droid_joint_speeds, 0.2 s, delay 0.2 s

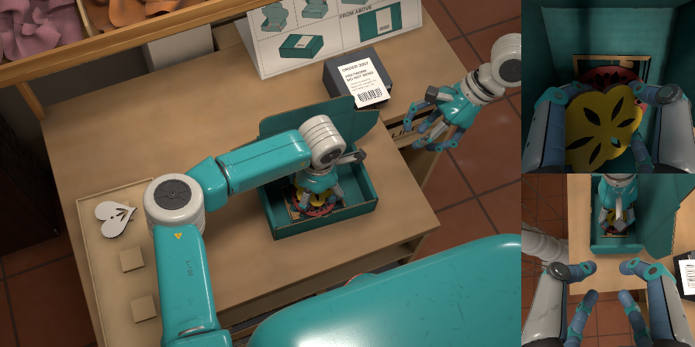R joints 66 82 -59 120 118 -61 95, 389 -218 193, 1 57 -82, 67 -62 -42, 40, tips 0 -27 124, 26 0 123, 0 27 123, -26 0 123. L joints 81 15 -80 81 -99 82 -55, 418 -26 30, 0 1 -100, -73 -68 -1, 58, tips 0 38 123, 32 0 123, 0 -33 123, -31 0 123. Torso joints 467. Base. Camera -56 225 1168, 43 -13 -89, -33 -94 -2

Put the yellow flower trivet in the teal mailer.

[0.00, 0.00, 0.00, 0.00, 0.00, 0.00, 0.00, 0.68, 0.000, 0.000, 0.000, 0.000, 0.000, 0.000, 0.000, 0.000, 0.000, 0.000, 0.000, 0.000, 0.00, 0.00, 0.00, 0.00, 0.00, 0.00, 0.00, 0.54, 0.000, 0.000, 0.000, 0.000, 0.000, 0.000, 0.000, 0.000, 0.000, 0.000, 0.000, 0.000, 0.000, 0.000, 0.000, 0.00]
